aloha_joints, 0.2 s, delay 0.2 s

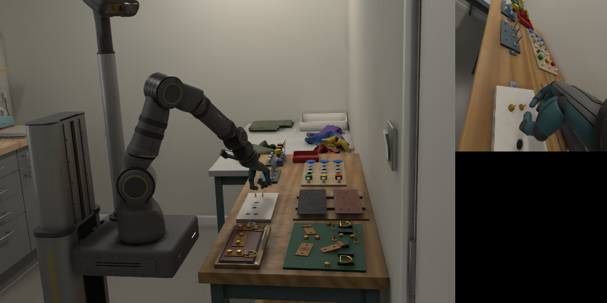R joints -15 15 35 119 -32 16 28, 352 332 40, -3 -4 -100, 70 72 -5, 5, tips 15 27 90, 15 52 91, 6 37 62. Torso joints 524. Base. Camera 585 -1309 546, -19 96 -22, 98 19 -6
[-0.263, 0.258, 0.603, 2.080, -0.551, 0.284, 0.492, 0.06, 0.015, 0.027, 0.090, 0.015, 0.052, 0.091, 0.006, 0.037, 0.062, 0.524, 0.000, 0.000, 0.000]

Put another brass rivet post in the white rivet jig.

[0.454, 0.431, 1.070, 2.011, -0.219, 0.367, -0.345, 0.06, 0.015, 0.027, 0.090, 0.015, 0.052, 0.091, 0.006, 0.037, 0.062, 0.525, 0.000, 0.000, 0.000]
